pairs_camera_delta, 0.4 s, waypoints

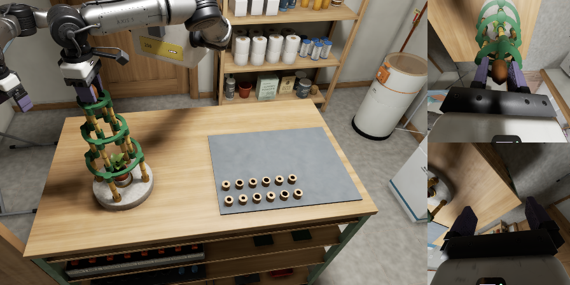R -651 -132 926, -2 68 73, -92 -31 26, 94. L -318 -131 737, -2 68 73, -8 73 -68, 37. Base. Camera 882, 2 -68 -73

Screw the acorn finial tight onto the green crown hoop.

R: position x=+0 y=+0 z=+0 | L: position x=+0 y=+0 z=+0 rotation rx=+0.0 ry=+0.3 rz=+0.3 grip=-11 | base forward=+0 left=+0 turn_left=+0.0
